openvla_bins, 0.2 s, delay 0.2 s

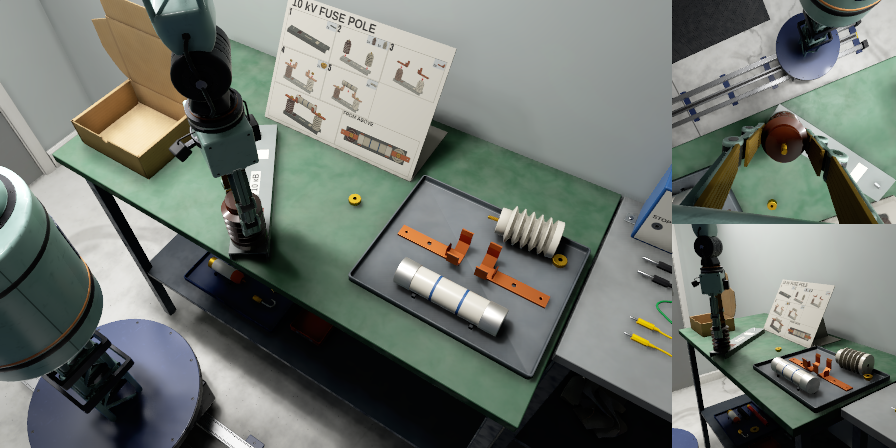R -181 -29 1034, 3 60 80, -44 -71 55, 75. Base. Camera 918, -3 -60 -80

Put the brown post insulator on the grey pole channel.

128 128 128 130 166 178 88 128 128 128
